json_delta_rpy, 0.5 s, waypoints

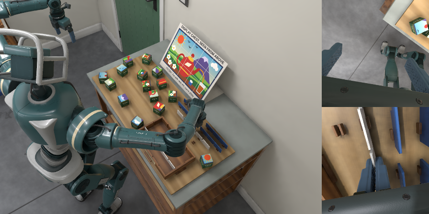R 472 -449 836, 0 0 -100, 94 -35 0, 4. L 414 358 1104, 0 0 -100, 0 -100 0, 110. Base. Camera -204 -731 2011, 48 35 -81, 59 -81 0

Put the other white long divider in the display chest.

{"right": {"position": {"x": -14.0, "y": 2.2, "z": 50.0}, "rotation": {"roll": 0.1, "pitch": -0.1, "yaw": 0.0}, "grip": 0.00}, "base": {"forward": -0.1, "left": 0.0, "turn_left": 0.0}}
